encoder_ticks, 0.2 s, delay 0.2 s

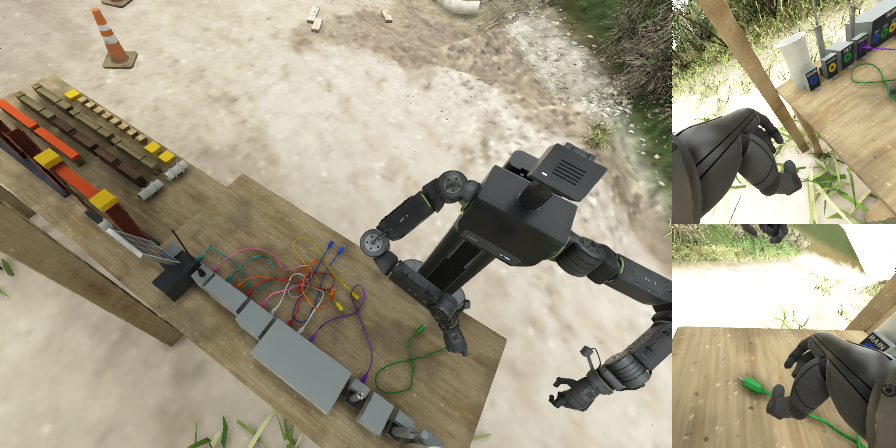R joints 58 27 -85 112 53 -50 42, 382 84 70, -27 22 -94, 63 77 0, 15, tips 14 20 91, 14 59 91, 5 36 63, -8 34 55, -18 33 50. L joints 107 105 -115 129 80 -47 26, 390 348 173, -2 -26 -97, -100 9 0, 15, tips 14 -20 90, 14 -59 91, 5 -36 62, -8 -34 55, -18 -33 50. Torso joints 752. Base. Camera 862 -221 1182, -48 -23 -85, -56 83 9
2707,2353,1080,3318,2651,1476,2525,15,14,20,91,14,59,91,5,36,63,-8,34,55,-18,33,50,3265,3245,743,3521,2959,1515,2345,15,14,-20,90,14,-59,91,5,-36,62,-8,-34,55,-18,-33,50,752,0,0,2048

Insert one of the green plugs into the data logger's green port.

2707,2351,1080,3319,2649,1475,2526,15,14,20,91,14,59,92,5,36,63,-9,34,55,-18,33,50,3264,3247,743,3521,2961,1516,2341,16,14,-19,90,14,-59,91,5,-36,62,-8,-34,54,-18,-33,50,752,0,0,2048
